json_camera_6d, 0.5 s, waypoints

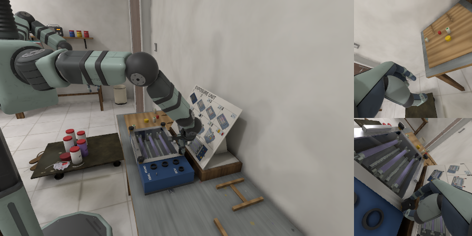R 19 150 843, -4 91 41, -21 -41 89, 9, tips 7 24 104, 13 54 105, 5 37 54, -8 34 49. L -524 -180 1152, -4 91 41, -62 30 -72, 23, tips 13 -15 105, 13 -64 105, 5 -37 62, -8 -34 55. Base. Camera 1376, 4 -91 -42
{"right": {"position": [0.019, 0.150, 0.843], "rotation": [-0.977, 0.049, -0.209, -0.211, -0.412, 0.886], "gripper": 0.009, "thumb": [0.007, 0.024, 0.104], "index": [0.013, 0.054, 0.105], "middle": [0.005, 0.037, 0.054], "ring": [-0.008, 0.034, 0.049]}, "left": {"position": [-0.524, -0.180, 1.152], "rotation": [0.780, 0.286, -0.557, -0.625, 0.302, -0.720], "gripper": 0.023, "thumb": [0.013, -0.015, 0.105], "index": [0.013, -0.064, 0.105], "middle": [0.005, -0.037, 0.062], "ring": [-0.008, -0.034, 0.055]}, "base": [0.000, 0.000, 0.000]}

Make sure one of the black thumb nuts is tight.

{"right": {"position": [0.021, 0.149, 0.844], "rotation": [-0.876, -0.229, 0.425, 0.482, -0.355, 0.801], "gripper": 0.000, "thumb": [0.020, 0.051, 0.093], "index": [0.018, 0.029, 0.094], "middle": [0.005, 0.038, 0.052], "ring": [-0.008, 0.036, 0.047]}, "left": {"position": [-0.523, -0.180, 1.153], "rotation": [0.780, 0.285, -0.557, -0.625, 0.302, -0.720], "gripper": 0.022, "thumb": [0.013, -0.015, 0.105], "index": [0.013, -0.064, 0.105], "middle": [0.005, -0.037, 0.062], "ring": [-0.008, -0.034, 0.055]}, "base": [0.000, 0.000, 0.001]}
